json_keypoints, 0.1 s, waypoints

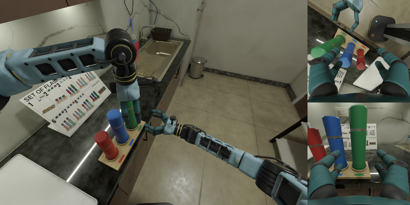R 510 2 996, 42 91 0, 91 -42 -1, 81, tips 19 -49 131, 19 49 131, -19 49 131, -19 -49 131. L 420 67 1198, 1 1 -100, -99 -14 -1, 84, tips 19 50 131, 19 -50 131, -19 -50 131, -19 50 131. Base. Camera 133 -3 1544, 68 -2 -74, -3 -100 0
{"right": {"points": [459.7, -106.6, 996.5, 464.1, 23.6, 996.4, 556.0, -18.9, 995.9], "thumb": [18.7, -48.7, 131.3], "index": [18.6, 48.8, 131.3], "middle": [-18.6, 48.9, 131.0], "ring": [-18.6, -48.8, 130.9]}, "left": {"points": [419.1, 66.4, 1317.9, 368.5, 59.6, 1197.5, 471.2, 74.5, 1198.3], "thumb": [18.7, 50.2, 130.6], "index": [18.6, -49.8, 131.1], "middle": [-18.6, -49.8, 131.1], "ring": [-18.6, 50.2, 131.3]}, "base": [0.0, 0.0, 0.000]}

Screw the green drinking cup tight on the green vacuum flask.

{"right": {"points": [460.4, -106.8, 996.7, 463.7, 23.5, 996.2, 556.3, -18.5, 996.5], "index": [18.6, 48.7, 131.3], "middle": [-18.6, 48.8, 131.1], "ring": [-18.6, -48.3, 131.7]}, "left": {"points": [413.0, 64.2, 1318.3, 360.9, 56.8, 1198.4, 464.8, 72.2, 1198.3], "thumb": [18.7, 50.1, 130.6], "index": [18.6, -50.9, 130.9], "middle": [-18.6, -50.7, 131.0], "ring": [-18.6, 50.7, 131.1]}, "base": [0.9, 0.2, 0.000]}
